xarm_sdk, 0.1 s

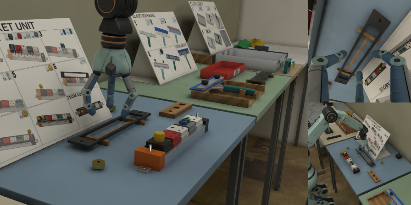R 527 -41 870, 5 0 -100, 100 0 5, 70, tips 0 -43 146, 37 22 147, -37 21 146. Base. Camera 28 750 1145, 42 -87 -26, -89 -45 6
arm.set_servo_cartesian([527.3, -41.0, 870.0, 177.3, 0.2, 90.1])
arm.set_gripper_position(418)
arm.move_thumb(0.0, -43.0, 146.5)
arm.move_index(37.4, 21.7, 146.6)
arm.move_middle(-36.9, 21.1, 146.2)
base.move(0.0, 0.0, 0.0)

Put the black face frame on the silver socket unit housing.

arm.set_servo_cartesian([545.7, -44.4, 855.0, 180.1, 0.4, 89.8])
arm.set_gripper_position(420)
arm.move_thumb(0.0, -43.0, 146.3)
arm.move_index(37.7, 21.9, 146.6)
arm.move_middle(-37.3, 21.3, 146.1)
base.move(-0.1, 0.0, 0.0)
